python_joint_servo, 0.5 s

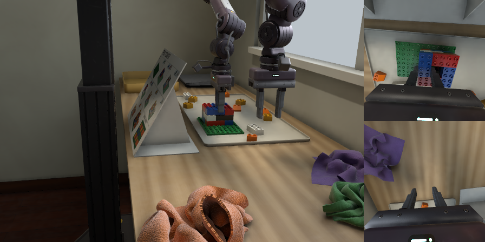R joints 59 73 -94 106 -60 -18 31, 355 -348 136, 0 0 -100, -100 3 0, 40. L joints 64 3 -114 86 -63 -24 -9, 306 -38 73, 0 0 -100, 3 100 0, 31. Torso joints 868. Base. Camera -34 -1217 394, 16 94 -29, 99 -17 1
right.servo_j([1.026, 1.273, -1.636, 1.858, -1.041, -0.309, 0.537])
right.gripper.move(0.040)
left.servo_j([1.117, 0.052, -1.994, 1.499, -1.093, -0.423, -0.156])
left.gripper.move(0.031)
torso.move(0.868)
base.move(0.000, 0.000, 0.000)

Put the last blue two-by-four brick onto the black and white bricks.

right.servo_j([1.028, 1.271, -1.634, 1.853, -1.044, -0.304, 0.535])
left.servo_j([1.100, 0.045, -2.009, 1.465, -1.064, -0.427, -0.178])
left.gripper.move(0.000)
torso.move(0.867)
